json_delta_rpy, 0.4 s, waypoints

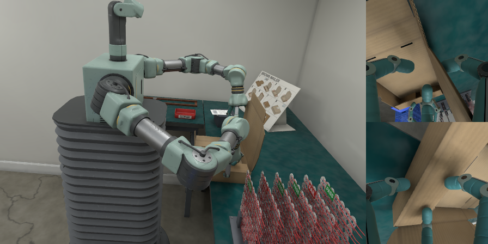R 473 -98 60, 2 39 -92, 6 92 39, 59, tips 0 -37 139, 34 18 139, -32 19 138. L 566 168 141, 14 -25 -96, 98 19 9, 44, tips 0 31 133, 25 -15 133, -26 -15 133. Base. Camera 267 -1028 661, 2 91 -41, 100 1 7

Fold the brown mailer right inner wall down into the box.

{"right": {"position": {"x": 0.6, "y": 0.0, "z": -2.2}, "rotation": {"roll": -0.1, "pitch": -0.3, "yaw": -0.2}, "thumb": {"thumb_x": 0.0, "thumb_y": -0.1, "thumb_z": 0.0}, "index": {"index_x": -1.2, "index_y": 1.6, "index_z": 1.2}, "middle": {"middle_x": 0.3, "middle_y": 0.0, "middle_z": 0.0}}, "left": {"position": {"x": 0.5, "y": -0.2, "z": -0.2}, "rotation": {"roll": 0.0, "pitch": -0.1, "yaw": 0.0}, "grip": 0.29, "thumb": {"thumb_x": 0.0, "thumb_y": -6.1, "thumb_z": -1.9}, "index": {"index_x": 0.3, "index_y": -0.1, "index_z": 0.1}, "middle": {"middle_x": 0.4, "middle_y": -0.3, "middle_z": 0.2}}, "base": {"forward": -0.1, "left": -0.1, "turn_left": 0.0}}
